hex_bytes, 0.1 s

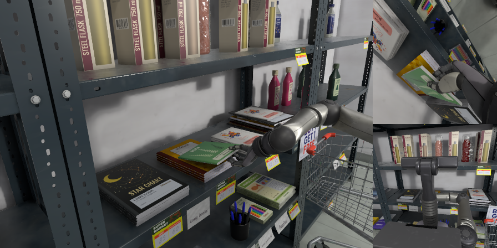R 136 376 809, -70 -4 71, -3 100 3, 4, tips 13 36 104, 18 51 106, 3 53 104, -11 53 101. Base. Camera 459, -2 32 95, 100 5 0

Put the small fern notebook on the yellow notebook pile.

800800800800800800FFF7F77C781E7F982580A800800800800800800800800800
